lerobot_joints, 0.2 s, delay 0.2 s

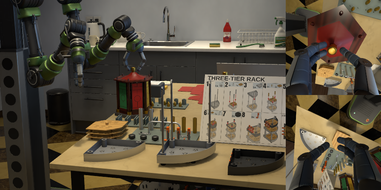R joints 22 2 136 -24 -104 -155, 404 -398 263, 0 0 -100, -49 87 0, 19, tips 0 -18 145, 12 18 147, -12 17 146. L joints -22 10 124 -18 -102 -159, 483 91 246, -8 0 -100, 99 14 -8, 32, tips 0 25 145, 12 -25 147, -12 -23 146. Torso joints 686. Base. Camera 1208 -2120 639, -29 93 -22, 96 29 -2
{"right_j1.pos": 21.8, "right_j2.pos": 2.5, "right_j3.pos": 136.3, "right_j4.pos": -24.5, "right_j5.pos": -104.1, "right_j6.pos": -154.6, "right_grip.pos": 15, "right_thumb_x.pos": 0.0, "right_thumb_y.pos": -18.1, "right_thumb_z.pos": 145.1, "right_index_x.pos": 11.5, "right_index_y.pos": 17.7, "right_index_z.pos": 146.7, "right_middle_x.pos": -11.5, "right_middle_y.pos": 17.4, "right_middle_z.pos": 146.3, "left_j1.pos": -21.7, "left_j2.pos": 9.9, "left_j3.pos": 123.8, "left_j4.pos": -17.7, "left_j5.pos": -101.5, "left_j6.pos": -158.8, "left_grip.pos": 25, "left_thumb_x.pos": 0.0, "left_thumb_y.pos": 25.1, "left_thumb_z.pos": 145.0, "left_index_x.pos": 11.5, "left_index_y.pos": -24.6, "left_index_z.pos": 146.5, "left_middle_x.pos": -11.5, "left_middle_y.pos": -23.5, "left_middle_z.pos": 146.1, "t1.pos": 686.0, "forward.pos": 0.0, "left.pos": 0.0, "turn_left.pos": 0.0}

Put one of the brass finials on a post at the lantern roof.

{"right_j1.pos": 21.8, "right_j2.pos": 2.5, "right_j3.pos": 136.2, "right_j4.pos": -24.5, "right_j5.pos": -104.1, "right_j6.pos": -154.6, "right_grip.pos": 15, "right_thumb_x.pos": 0.0, "right_thumb_y.pos": -18.2, "right_thumb_z.pos": 145.0, "right_index_x.pos": 11.5, "right_index_y.pos": 17.8, "right_index_z.pos": 146.6, "right_middle_x.pos": -11.5, "right_middle_y.pos": 17.5, "right_middle_z.pos": 146.3, "left_j1.pos": -14.0, "left_j2.pos": 14.9, "left_j3.pos": 123.5, "left_j4.pos": -15.7, "left_j5.pos": -104.9, "left_j6.pos": -162.6, "left_grip.pos": 21, "left_thumb_x.pos": 0.0, "left_thumb_y.pos": 22.3, "left_thumb_z.pos": 145.0, "left_index_x.pos": 11.5, "left_index_y.pos": -20.2, "left_index_z.pos": 146.5, "left_middle_x.pos": -11.5, "left_middle_y.pos": -20.6, "left_middle_z.pos": 146.1, "t1.pos": 686.0, "forward.pos": 0.0, "left.pos": 0.0, "turn_left.pos": 0.0}
